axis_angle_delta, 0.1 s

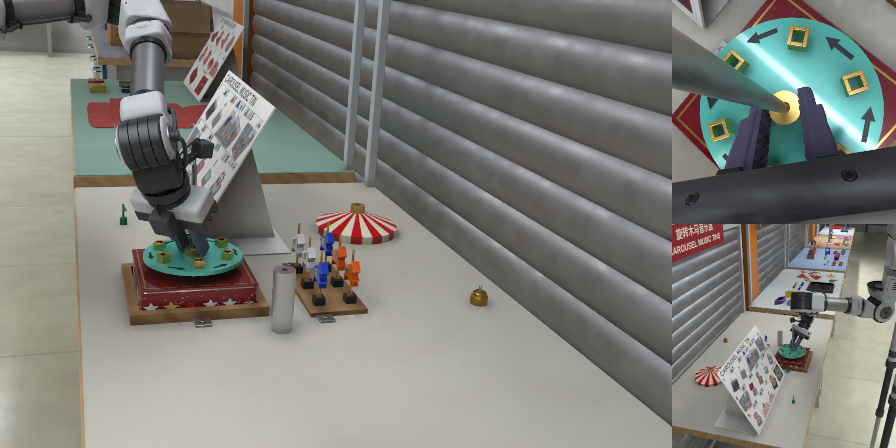R 642 -59 81, 34 46 -82, 80 -60 0, 23. Base. Camera 496 -1214 509, 29 90 -31, 96 -28 7

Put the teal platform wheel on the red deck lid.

position: 0.0 0.0 -0.3; gripper: 0.0
base: 0.0 0.0 0.0
